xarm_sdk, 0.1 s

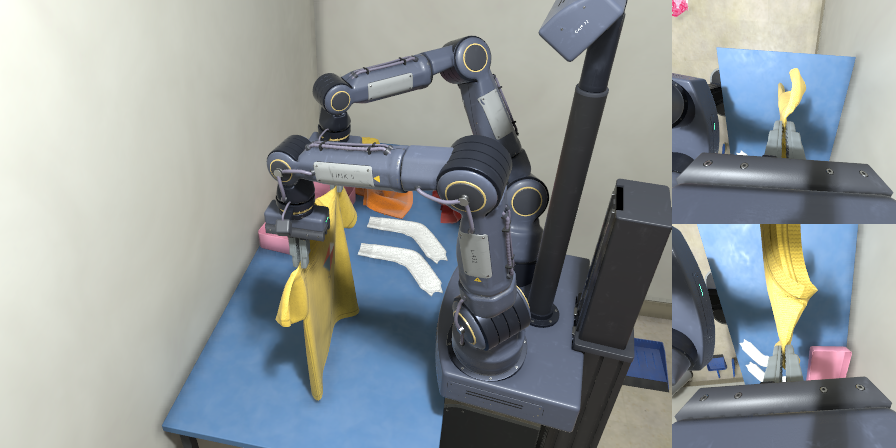R 450 -24 419, 0 -1 -100, 99 10 0, 5. L 423 239 418, 0 0 -100, 100 10 0, 5. Base. Camera 28 1018 1159, 30 -74 -60, -93 -36 -3
right.set_servo_cartesian([449.8, -24.0, 418.9, -180.0, 0.3, 95.8])
right.set_gripper_position(35)
left.set_servo_cartesian([423.1, 238.7, 417.7, 179.9, 0.0, 95.6])
left.set_gripper_position(41)
base.move(0.0, 0.0, 0.0)

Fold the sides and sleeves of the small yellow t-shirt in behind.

right.set_servo_cartesian([447.2, -25.3, 425.3, -179.9, 0.4, 95.8])
right.set_gripper_position(51)
left.set_servo_cartesian([420.5, 237.4, 423.9, 180.0, 0.0, 95.6])
left.set_gripper_position(52)
base.move(-0.2, -0.1, 0.0)
